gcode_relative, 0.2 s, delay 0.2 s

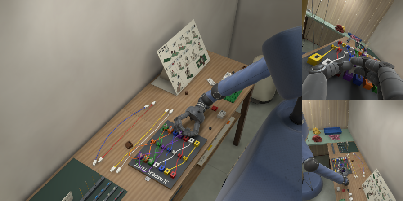R 627 -326 56, -11 98 -14, 89 16 43, 0, tips 0 -10 159, 15 4 156, -15 14 162. Base. Camera -81 654 1445, 49 -52 -69, -73 -68 -1

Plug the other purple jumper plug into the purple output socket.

G91 G1 X0.0 Y0.0 Z0.0 A0.0 B0.0 C0.0 S13.0
M100 (thumb) 0.0 -2.1 -0.3
M100 (index) 0.0 1.7 0.2
